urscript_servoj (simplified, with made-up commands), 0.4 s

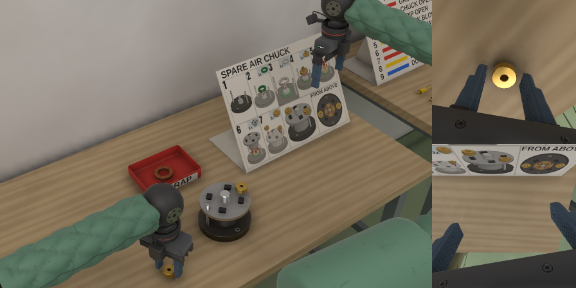R joints 18 110 1 103 113 -104 13, 532 -680 245, 0 0 -100, 0 -100 0, 110. L joints 106 27 -93 126 103 -85 21, 524 -44 25, 0 0 -100, -97 -23 0, 42. Torso joints 448. Camera -40 418 986, 52 -57 -64, -75 -67 -1
right: servoj([0.3206, 1.9113, 0.0163, 1.8017, 1.9750, -1.8177, 0.2297])
right: rq_move(0)
left: servoj([1.8450, 0.4776, -1.6240, 2.2020, 1.8063, -1.4877, 0.3690])
left: rq_move(158)
set_torso([0.448])

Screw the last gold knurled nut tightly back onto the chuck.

right: servoj([0.3220, 1.9109, 0.0154, 1.8021, 1.9748, -1.8181, 0.2298])
left: servoj([1.8375, 0.4784, -1.6296, 2.2066, 1.7937, -1.4832, 0.3720])
